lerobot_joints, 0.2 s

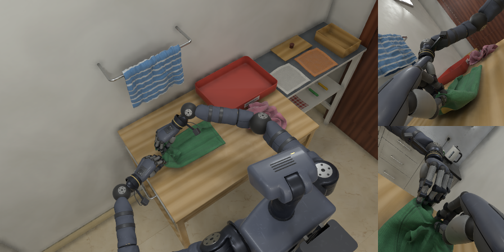R joints 83 5 -76 56 116 -57 -50, 602 145 899, 0 31 -95, 2 95 31, 0, tips 17 46 122, 23 59 127, 4 55 125, -13 49 122, -27 51 109. L joints 40 57 -37 93 140 -53 -74, 543 192 893, 21 -68 -70, -21 67 -71, 0, tips 16 -49 120, 21 -61 126, 3 -54 124, -12 -52 121, -27 -54 109. Torso joints 556. Base. Camera -125 369 2099, 52 -26 -81, -55 -83 -8
{"right_j1.pos": 82.7, "right_j2.pos": 5.1, "right_j3.pos": -75.7, "right_j4.pos": 55.9, "right_j5.pos": 115.5, "right_j6.pos": -56.6, "right_j7.pos": -49.6, "right_grip.pos": 0, "right_thumb_x.pos": 17.0, "right_thumb_y.pos": 46.2, "right_thumb_z.pos": 121.7, "right_index_x.pos": 22.6, "right_index_y.pos": 58.8, "right_index_z.pos": 126.9, "right_middle_x.pos": 3.7, "right_middle_y.pos": 55.3, "right_middle_z.pos": 125.4, "right_ring_x.pos": -12.9, "right_ring_y.pos": 48.6, "right_ring_z.pos": 121.6, "right_little_x.pos": -27.4, "right_little_y.pos": 50.5, "right_little_z.pos": 109.4, "left_j1.pos": 39.6, "left_j2.pos": 57.5, "left_j3.pos": -37.3, "left_j4.pos": 92.9, "left_j5.pos": 140.1, "left_j6.pos": -53.3, "left_j7.pos": -74.1, "left_grip.pos": 0, "left_thumb_x.pos": 15.8, "left_thumb_y.pos": -48.6, "left_thumb_z.pos": 120.3, "left_index_x.pos": 20.7, "left_index_y.pos": -61.1, "left_index_z.pos": 126.0, "left_middle_x.pos": 3.3, "left_middle_y.pos": -54.2, "left_middle_z.pos": 123.6, "left_ring_x.pos": -12.5, "left_ring_y.pos": -52.2, "left_ring_z.pos": 121.4, "left_little_x.pos": -27.3, "left_little_y.pos": -54.1, "left_little_z.pos": 108.9, "t1.pos": 555.8, "forward.pos": 0.0, "left.pos": 0.0, "turn_left.pos": 0.0}

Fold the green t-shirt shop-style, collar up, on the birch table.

{"right_j1.pos": 83.1, "right_j2.pos": 5.0, "right_j3.pos": -76.0, "right_j4.pos": 55.9, "right_j5.pos": 115.2, "right_j6.pos": -56.8, "right_j7.pos": -49.2, "right_grip.pos": 0, "right_thumb_x.pos": 19.0, "right_thumb_y.pos": 70.2, "right_thumb_z.pos": 108.7, "right_index_x.pos": 19.6, "right_index_y.pos": 35.8, "right_index_z.pos": 116.9, "right_middle_x.pos": 4.7, "right_middle_y.pos": 46.3, "right_middle_z.pos": 120.4, "right_ring_x.pos": -12.9, "right_ring_y.pos": 50.6, "right_ring_z.pos": 121.6, "right_little_x.pos": -27.5, "right_little_y.pos": 52.5, "right_little_z.pos": 109.4, "left_j1.pos": 39.8, "left_j2.pos": 59.2, "left_j3.pos": -37.6, "left_j4.pos": 95.0, "left_j5.pos": 139.2, "left_j6.pos": -52.2, "left_j7.pos": -71.9, "left_grip.pos": 0, "left_thumb_x.pos": 20.7, "left_thumb_y.pos": -78.6, "left_thumb_z.pos": 101.2, "left_index_x.pos": 19.6, "left_index_y.pos": -33.2, "left_index_z.pos": 113.9, "left_middle_x.pos": 4.5, "left_middle_y.pos": -45.3, "left_middle_z.pos": 119.5, "left_ring_x.pos": -12.5, "left_ring_y.pos": -51.2, "left_ring_z.pos": 121.4, "left_little_x.pos": -27.3, "left_little_y.pos": -53.1, "left_little_z.pos": 108.9, "t1.pos": 555.8, "forward.pos": 0.2, "left.pos": 0.0, "turn_left.pos": 0.0}
